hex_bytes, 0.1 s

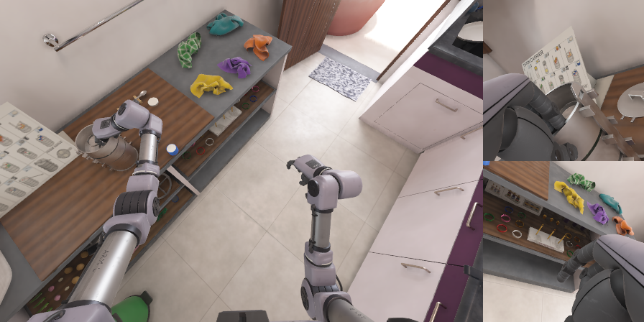R 212 681 210, -1 100 1, -46 -2 89, 39, tips 15 10 124, 24 84 126, 5 43 74, -11 40 66, -27 37 59. L -521 653 363, -34 94 -3, 94 34 6, 0, tips 15 -37 123, 21 -52 125, 5 -49 124, -11 -51 121, -32 -66 109. Base. Camera 856, 0 93 36, 100 0 0

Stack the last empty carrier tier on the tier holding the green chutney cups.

8008008008008008009948008008008008008008008008008008008008008008007FE80480A800800800FFF800800800800800800800800800800800800800800800800800800
